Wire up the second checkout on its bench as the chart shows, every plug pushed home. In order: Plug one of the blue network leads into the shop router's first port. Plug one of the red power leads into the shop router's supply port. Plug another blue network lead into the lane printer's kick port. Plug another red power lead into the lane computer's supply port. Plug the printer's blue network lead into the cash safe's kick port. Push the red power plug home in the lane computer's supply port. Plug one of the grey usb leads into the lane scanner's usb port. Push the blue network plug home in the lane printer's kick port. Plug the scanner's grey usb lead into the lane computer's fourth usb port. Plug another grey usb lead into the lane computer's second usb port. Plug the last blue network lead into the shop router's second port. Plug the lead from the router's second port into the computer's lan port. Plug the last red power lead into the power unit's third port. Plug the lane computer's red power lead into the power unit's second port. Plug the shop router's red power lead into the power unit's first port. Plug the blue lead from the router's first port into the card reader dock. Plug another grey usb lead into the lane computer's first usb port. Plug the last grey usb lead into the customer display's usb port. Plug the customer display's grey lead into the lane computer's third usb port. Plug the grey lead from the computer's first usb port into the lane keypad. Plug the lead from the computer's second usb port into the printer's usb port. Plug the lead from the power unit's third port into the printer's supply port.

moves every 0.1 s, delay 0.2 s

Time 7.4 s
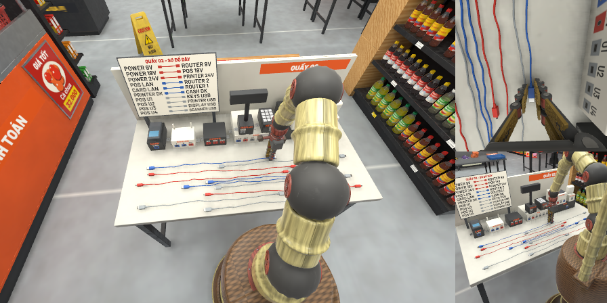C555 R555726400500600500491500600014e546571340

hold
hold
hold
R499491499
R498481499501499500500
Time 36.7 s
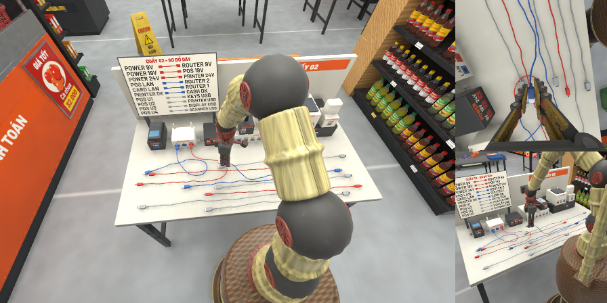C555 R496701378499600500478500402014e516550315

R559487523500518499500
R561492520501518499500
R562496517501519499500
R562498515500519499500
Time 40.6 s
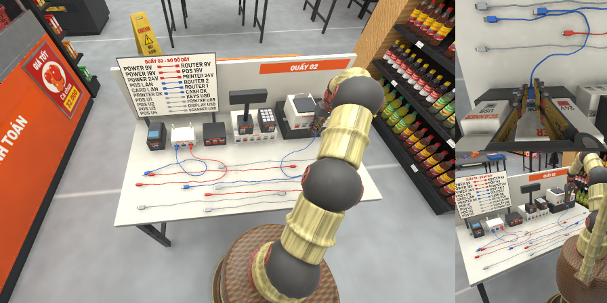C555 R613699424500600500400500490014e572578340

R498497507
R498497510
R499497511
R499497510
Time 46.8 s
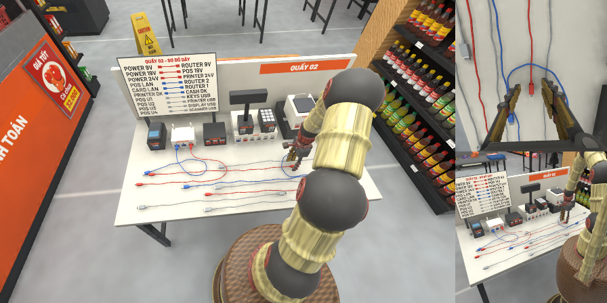C555 R582723386500600500492500600050e561566331

R499504498
R499504498500501500463
hold
hold
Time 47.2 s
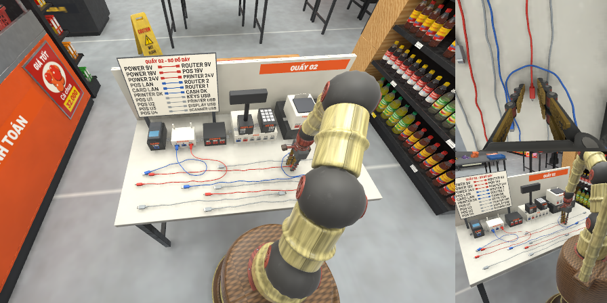C555 R582727386500600500494500600025e561569334

R499503498
hold
hold
hold
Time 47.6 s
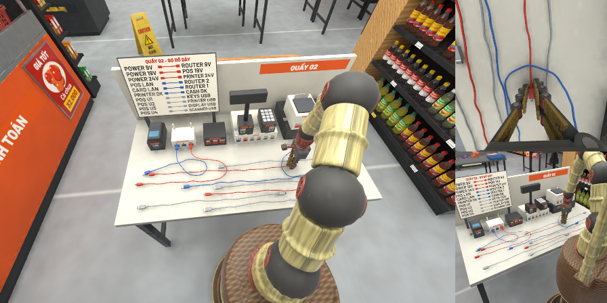C555 R582727387500600500495500600012e562570334

hold
R499495498
R499486498500498500500
R498472499501493500500
R495463500500487500500
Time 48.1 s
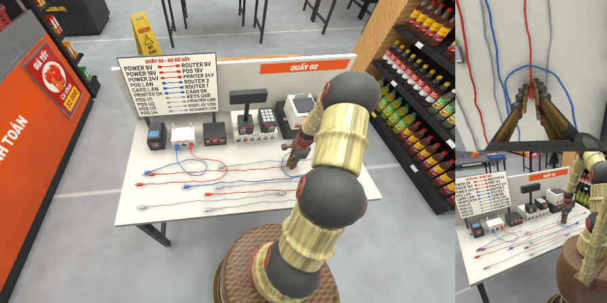C555 R582726386500600500494500600012e561569333

R485462502500480500500
R475466506499474500500
R466474510499472500500
R461482512500471500500
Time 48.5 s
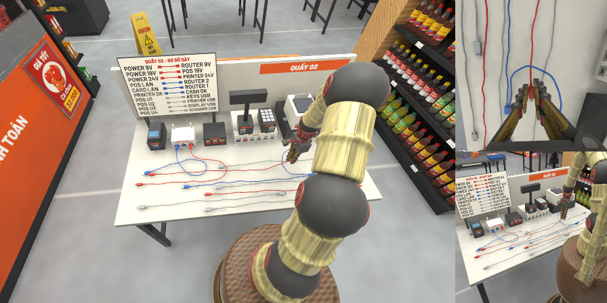C555 R577712387500600501471499596012e557561327

R459489512500471500500
R458492512500472501500
R458496513500472501500
R458498513500472501500
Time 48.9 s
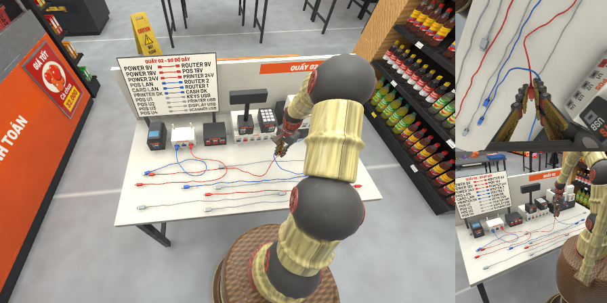C555 R561705392501600500434501575012e548556325

R458501513500471501500
R457503514500471501500
R458507513500472501500
R460510513501472501500
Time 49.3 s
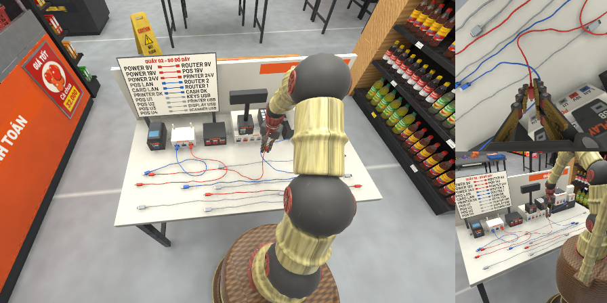C555 R543706399501600500409501540012e539558328

R467514514501474500500
R474517515501477500500
R482519515500485501500
R488518515500492501500
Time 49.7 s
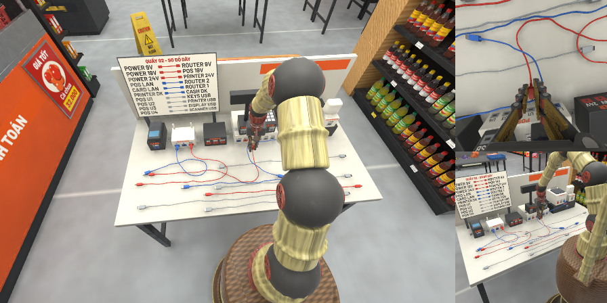C555 R528711406501600500400501501012e531563334

R493513512
R497508508
R499503504
hold
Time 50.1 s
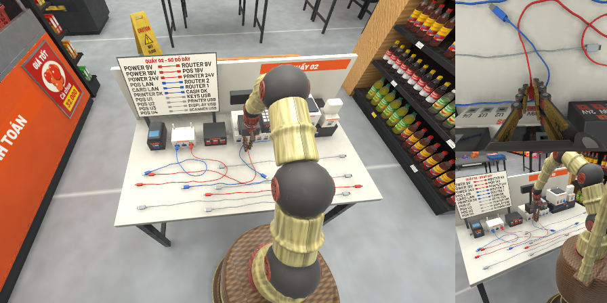C555 R523719411500600499400500490012e528571341

R500498499501500500500
hold
hold
hold
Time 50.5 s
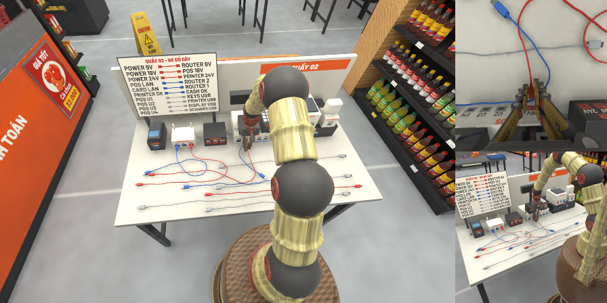C555 R523720412500600500400500490012e528572342

hold
hold
R501499500
hold
R500498499
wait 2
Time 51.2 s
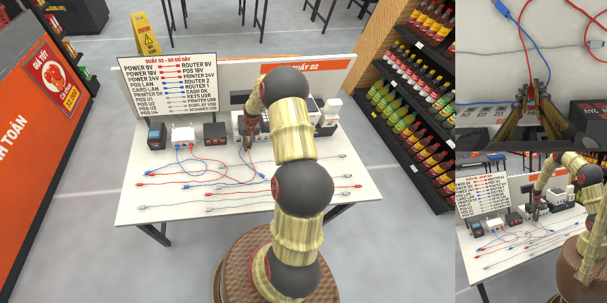C555 R524720413500600500400500490012e528572342

hold
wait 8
R498500506
R498502512
R498502511
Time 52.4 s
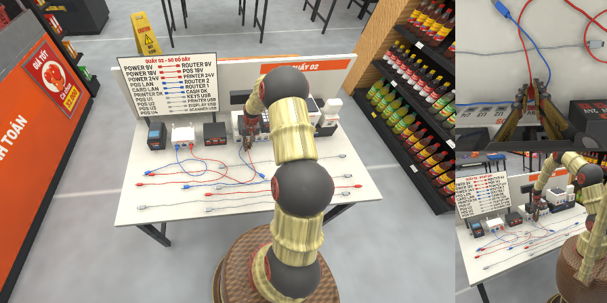C555 R524720413500600500400500490012e528572342

R499500507
R499498505
R499497505
R499498506
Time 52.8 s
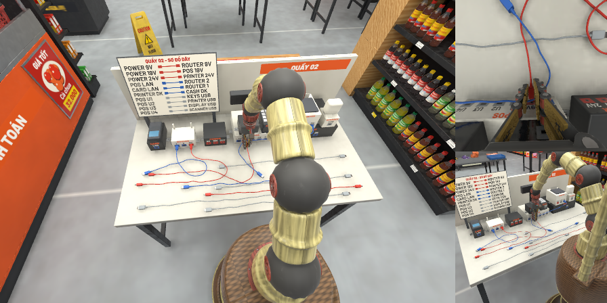C555 R523721417500600500400500490012e528575344

R499497508
R499497510
R499497512
R499497512
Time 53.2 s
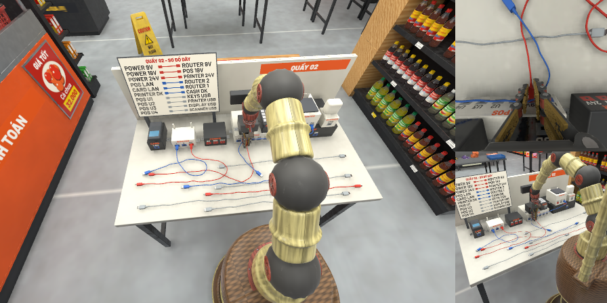C555 R523721420500600499400500490012e527577346

hold
R499497506
R500497502
R500497500
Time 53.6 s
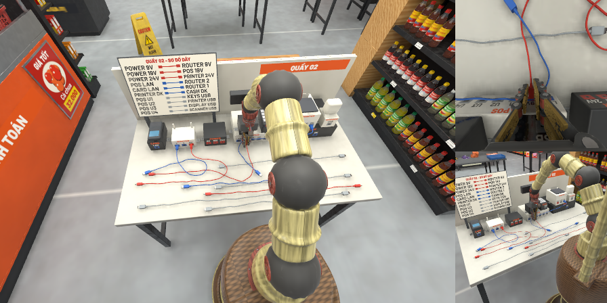C555 R522721421500600498400500490012e527578349

R500497499
hold
hold
R500497502
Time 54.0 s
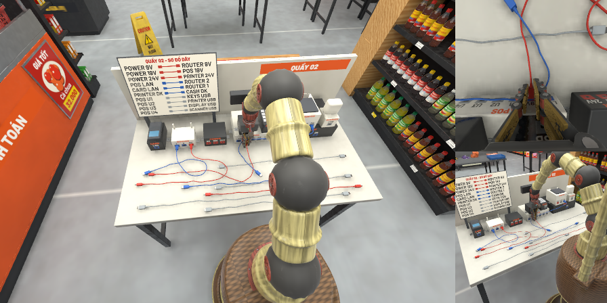C555 R523721420500600500400500490012e527577346

R499496505
R499496508
R499497510
R499497511
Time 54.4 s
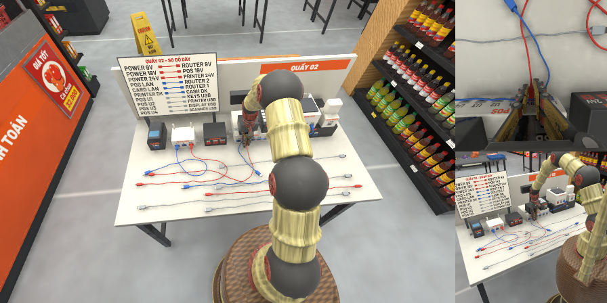C555 R523721420500600499400500490012e527577347

hold
R499497511
hold
R499496507
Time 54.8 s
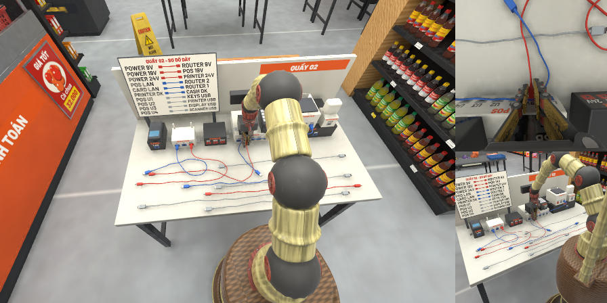C555 R522721422500600498400500490012e527578349

R500496502
R500496500
R500496499
R500496499
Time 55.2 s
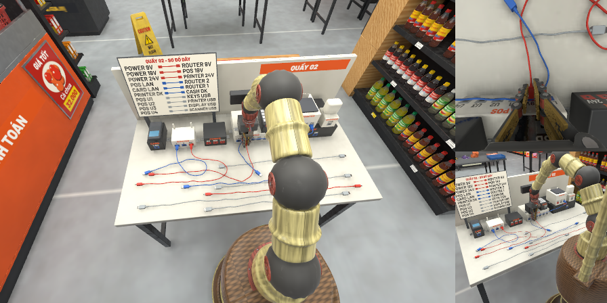C555 R522721420500600499400500490012e527578347

hold
hold
R500496500501500500510
hold
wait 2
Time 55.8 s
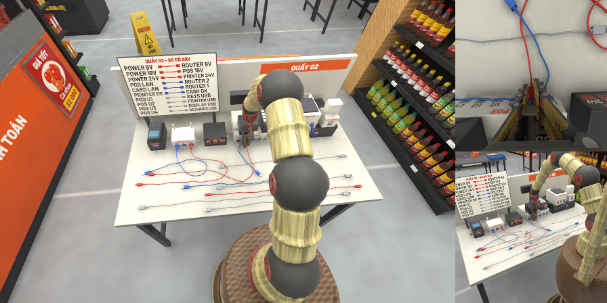C555 R523721420500600500400500490012e528577346

hold
hold
hold
hold
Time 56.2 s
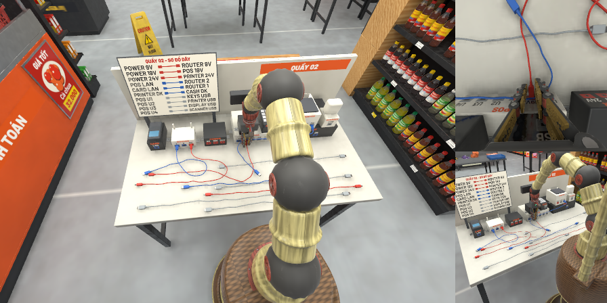C555 R523721420500600500400500490021e527576346

hold
hold
hold
R499499498
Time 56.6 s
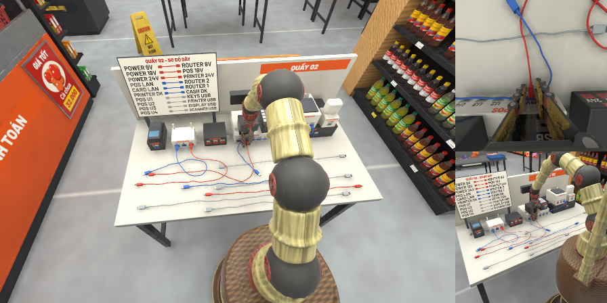C555 R523721420500600500400500490021e527576346

hold
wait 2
R501493493
R501487487500501500528
R502482481500504500500
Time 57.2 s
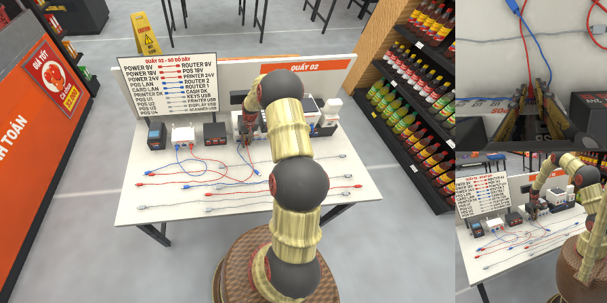C555 R523721420500600500400500490021e527576346

R503483477500509500500
R503487479500518500500
R503492484499525500500
R503494487499527500500
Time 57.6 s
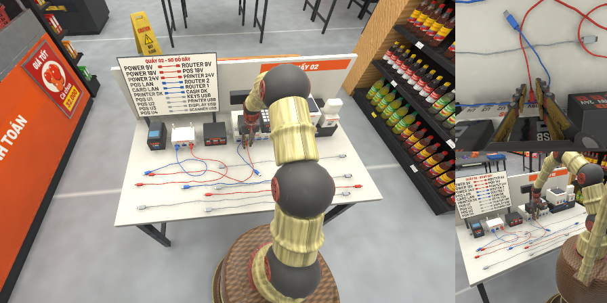C555 R523715413500600501400500497023e528569340

R503494488500528500500
R503495486500528501500
R503496486500528501500
R503496486499528500500
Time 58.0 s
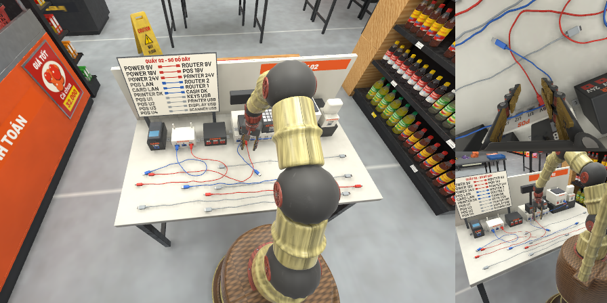C555 R525713407500600501407500536050e529565336

R503497486499528500500
R503498486500528500500
R504499486500528500500
R504498486500528500500
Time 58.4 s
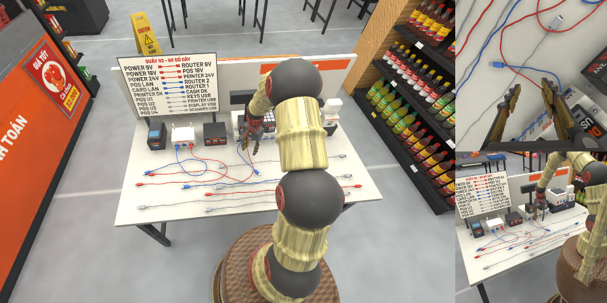C555 R526712402500600500429500571050e530563333

R504498486500528500500
R503499486500528500500
R503499486500528500500
R504499487500528500500
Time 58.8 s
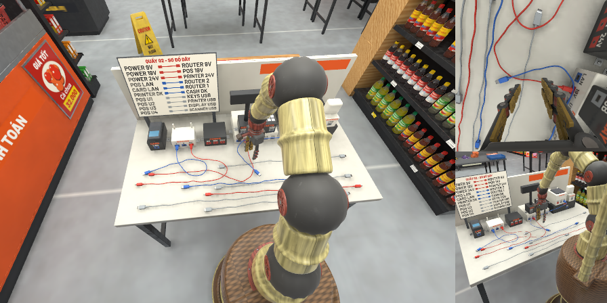C555 R528712396500600500465500594050e530560330

R504499486500528500500
R504499486500529500500
R504499486500528500500
R504500486500528501500
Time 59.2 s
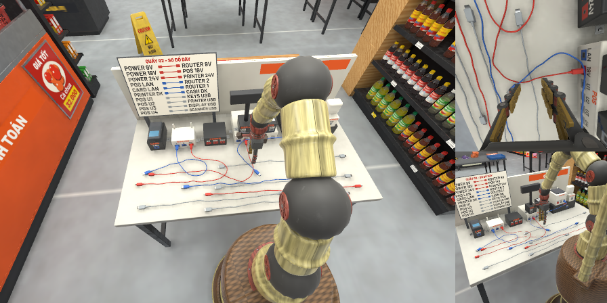C555 R529712391500600501507499600050e531558327

R504500487500528501500
R504501487500527500500
R503501488500525500500
R502502489500522500500
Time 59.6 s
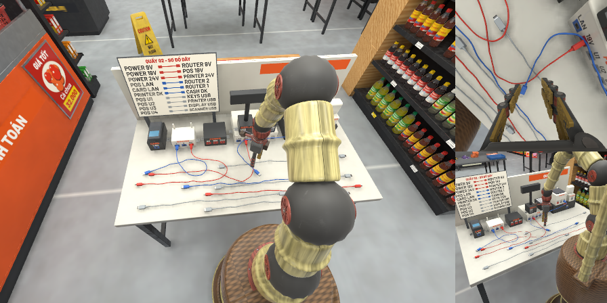C555 R531713385500600500548500588050e532557325

R502503491500518500500
R502506493500510500500
R501508494
R501505495
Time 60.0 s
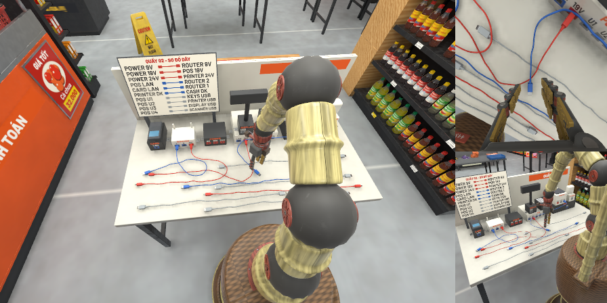C555 R532714381500600501574500567050e533557324

R500500498500500500500
R500498499
hold
hold
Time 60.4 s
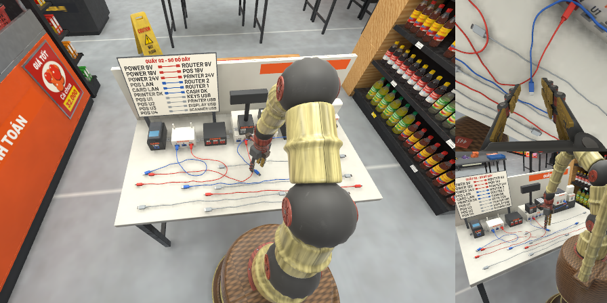C555 R532717380500600500576500565050e533558325

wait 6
R501498500
hold
hold
hold
R500504499499501499478
R500510500497501498500
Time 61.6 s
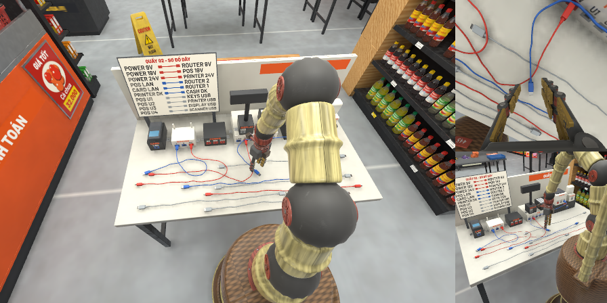C555 R533717380500600500576500565050e533558325

R500515500497501497500
R500516500498501498500
R500513499499501499500
R500508499
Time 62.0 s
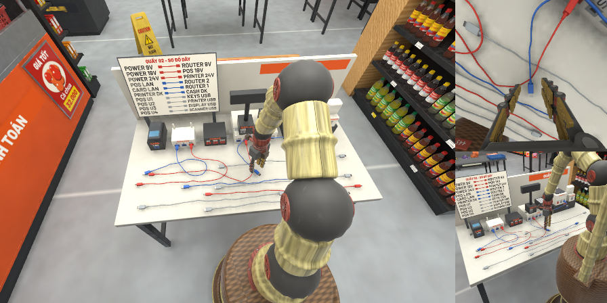C555 R533721380502600497577500564050e532561329

R500503498
R500500498
hold
R500499499500500500472
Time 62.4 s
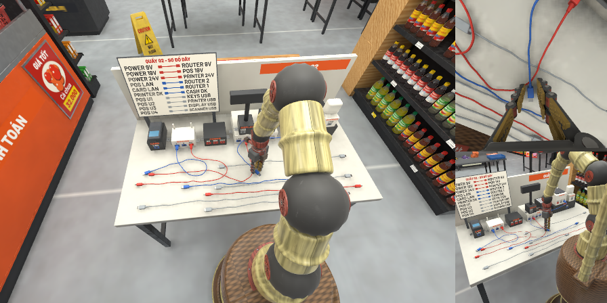C555 R533726380503600496577500563028e532565332

hold
hold
hold
hold
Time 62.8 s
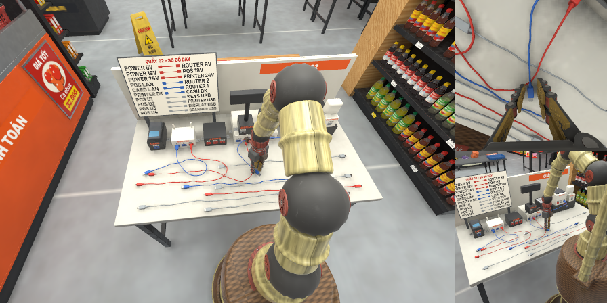C555 R533726380503600496577500563028e532565332

hold
hold
hold
hold
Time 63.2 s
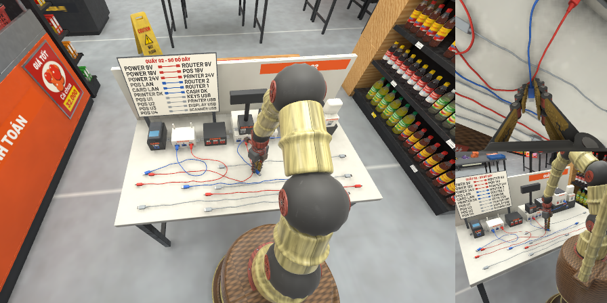C555 R533726380503600496577500563015e532565332

hold
hold
hold
R500491499
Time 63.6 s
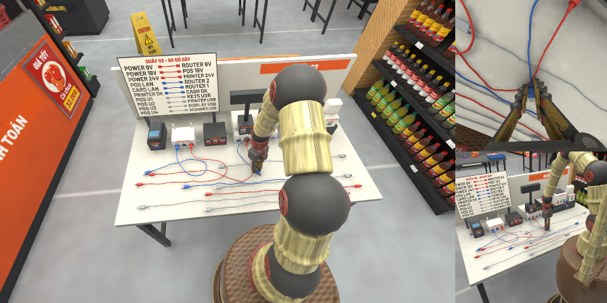C555 R533726380503600496577500563014e532565332

R500482499501499500500
R503472500501495500500
R508466501500489500500
R520464506499481500500
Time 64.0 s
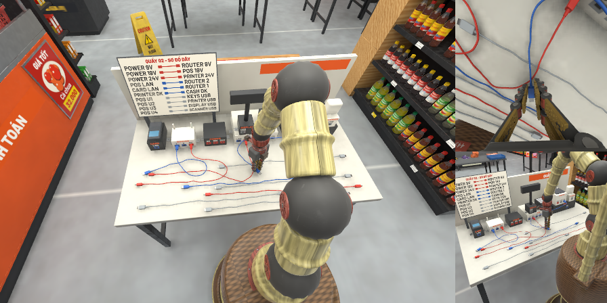C555 R533721380503600497576500565014e532562329

R531468510499475499500
R539473512499473499500
R542476512500473499500
R544482511500473499500
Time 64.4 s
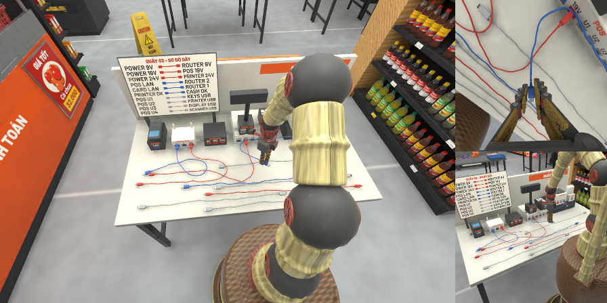C555 R543707383504600498554500584014e536554323

R546487510500472499500
R547494508500472499500
R547497507500472499500
R548499507500472499500
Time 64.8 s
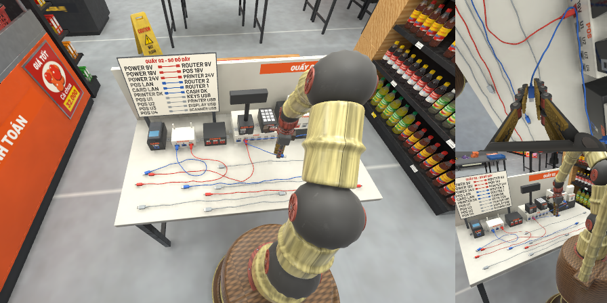C555 R562701388504600499515500599014e544552321

R548501506501473499500
R547502506501473499500
R547502506500473499500
R547502507500472499500
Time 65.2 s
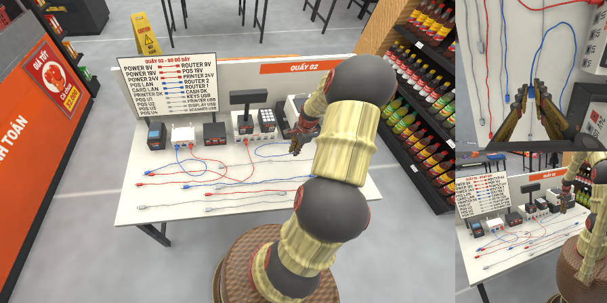C555 R583702391504600501475500597014e554555322

R546503507501472499500
R542500509501473499500
R536493513501473499500
R532484520500472498500
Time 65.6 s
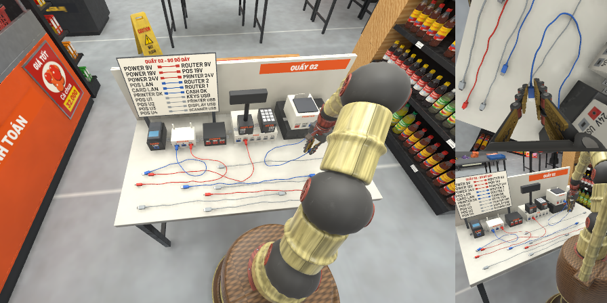C555 R603704394503600503438499578014e565560325

R530479526500472499500
R531480530500473499500
R531489530501473499500
R525510524501473499500
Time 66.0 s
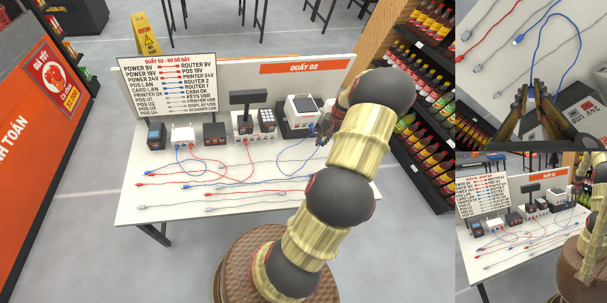C555 R617697404502600504412500547014e572564328

R517530517501473500500
R509538512501475500500
R503535511501478499500
R499529511501486499500
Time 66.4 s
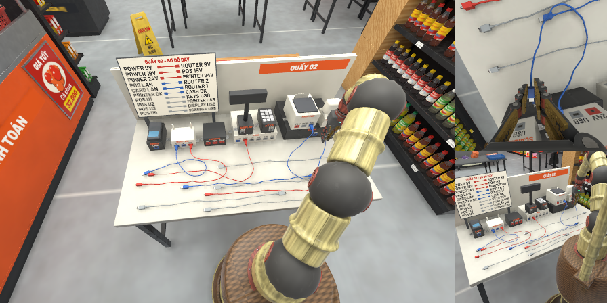C555 R627705414499600504400499508014e579576335

R498523511501494499500
R498515510
R498509507
R499503503501500500500
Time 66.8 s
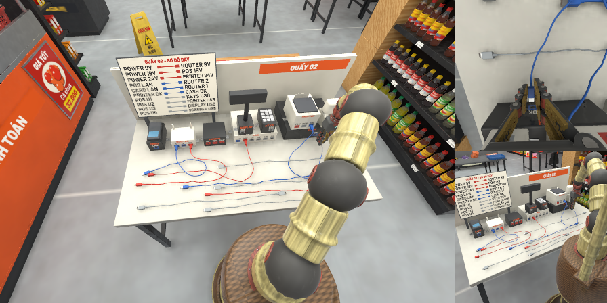C555 R627717419499600505400500490014e582587341

hold
hold
hold
hold
